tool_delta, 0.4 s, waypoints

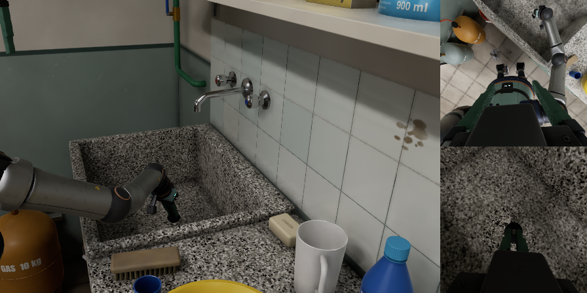R -145 786 1164, 18 89 42, 92 0 -39, 9. L -498 182 915, 0 100 0, 92 0 -39, 80. Camera 1512, 1 42 91, 100 -2 0

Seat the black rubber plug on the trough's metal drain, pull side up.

R483498531499500500491 L500500500
